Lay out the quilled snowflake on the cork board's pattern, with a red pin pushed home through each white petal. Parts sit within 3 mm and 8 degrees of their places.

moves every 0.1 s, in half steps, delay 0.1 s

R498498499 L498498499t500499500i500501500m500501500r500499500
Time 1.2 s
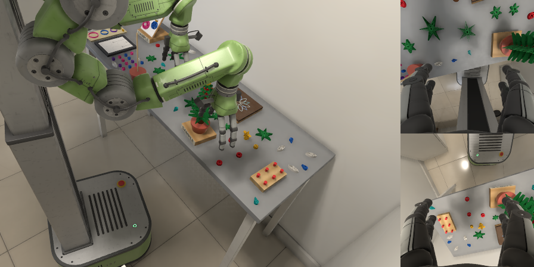C547 R530665407500600500459500591126t518426647i518574647m482574647r482426647e459624387 L494665480500600500541500409126t518574647i518426647m482426647r482574647e419618476

R501498491t500506500i500494500m500494500r500506500 L497500508500496500500t500494500i500506500m500506500r500494500
R506496480499500502500t500512500i500489500m500489500r500511500 L499504521502490501500t500488500i500512500m500512500r500488500
R513498454497500505500t500511500i500489500m500489500r500511500 L498508544502478504500t500489500i500512500m500512500r500488500
R520500422496500509500t500509499i500490499m500490499r500510499 L496512569504466505500t500491500i500511500m500511500r500489500
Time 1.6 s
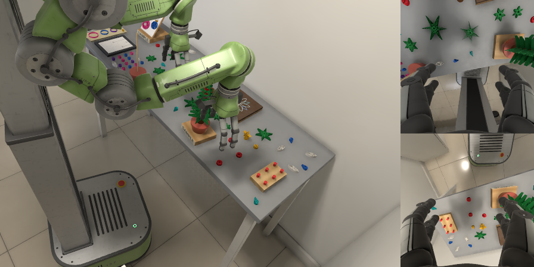C547 R531664402498600499459500591111t518437647i518563647m482563647r482437647e460623387 L494666485498600500549501413110t518563647i518437647m482437647r482563647e420618476

R519506398495502511500t500506500i500489500m500489500r500511500 L492516588505458508500t500494500i500511500m500511500r500489500
R513508382494502513500t500505500i500489500m500489500r500511500 L484518602505452508500t500495500i500511500m500511500r500489500
R502506372492500512500t500505500i500488500m500488500r500512500 L475518608505446508500t500495500i500511500m500511500r500489500
R492504370492500512500t500507500i500489500m500489500r500511500 L468518608506446509500t500493500i500511500m500511500r500489500
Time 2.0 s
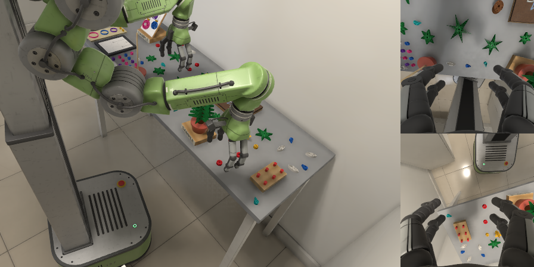C547 R534666378489599496460499592090t518444647i518550647m482550647r482450647e466619385 L491670506492600501576506435089t518556647i518450647m482450647r482550647e424619479

R480502370493500510500t500508500i500489500m500489500r500511500e514476483 L457518606505446510500t500492500i500511500m500511500r500489500e511504512
R471500373493498510500t500508500i500488500m500488500r500512500 L449518603505446510500t500491500i500511500m500511500r500488500
R462496375493498507500t500508500i500488500m500488500r500512500 L443518601505446510500t500491500i500510500m500510500r500490500
R457494379493498507500t500509500i500488500m500488500r500512500 L438520595502448511500t500491500i500505500m500505500r500495500
